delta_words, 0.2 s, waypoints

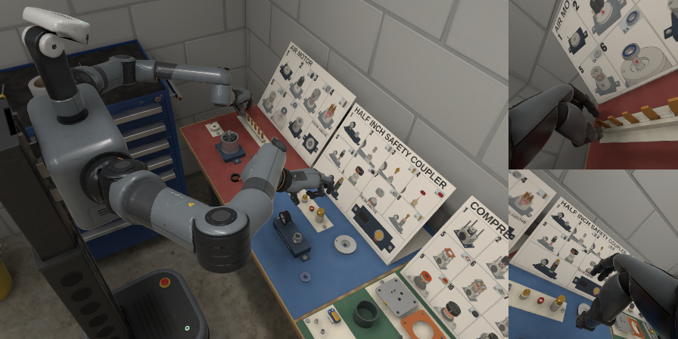R 162 863 751, 32 94 10, 91 -34 24, 78, tips 17 -1 123, 28 94 125, 6 94 125, -13 40 67. L -44 987 1312, 1 95 31, -57 26 -78, 9, tips 17 -29 124, 25 -64 125, 6 -44 75, -13 -40 67. Base. Camera 1861, 0 71 70, 100 0 0

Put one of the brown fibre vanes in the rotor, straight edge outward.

R open 1t500500500i500500500m500500500r500500500 L near 4i500500500m500500500r500500499 B500500500
